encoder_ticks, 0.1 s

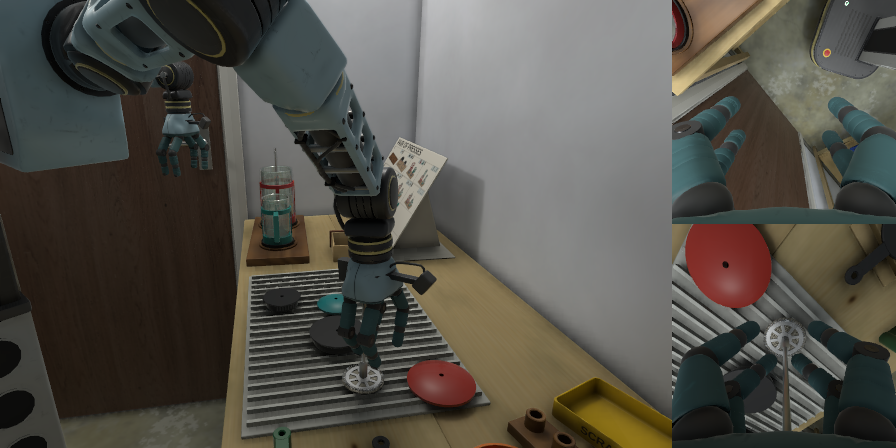R joints 54 106 -98 118 -108 49 15, 252 -492 846, 1 -8 -100, -100 -6 0, 43, tips 19 -29 131, 19 30 131, -19 15 132, -19 -15 132. L joints 83 62 -88 126 -95 89 -101, 383 203 999, 0 0 -100, -97 -26 0, 80, tips 19 48 131, 19 -48 131, -19 -48 131, -19 48 131. Torso joints 758. Base. Camera -177 -793 1201, 71 62 -32, 66 -76 -1
2667,3260,935,3387,816,2609,2222,43,19,-29,131,19,30,131,-19,15,132,-19,-15,132,2997,2750,1046,3482,968,3059,904,80,19,48,131,19,-48,131,-19,-48,131,-19,48,131,758,0,0,2048

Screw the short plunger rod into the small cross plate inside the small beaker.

2664,3252,930,3382,809,2569,1821,43,19,-29,131,19,29,131,-19,15,131,-19,-15,131,2994,2749,1044,3481,964,3057,905,80,19,48,131,19,-48,131,-19,-48,131,-19,48,131,760,0,0,2048
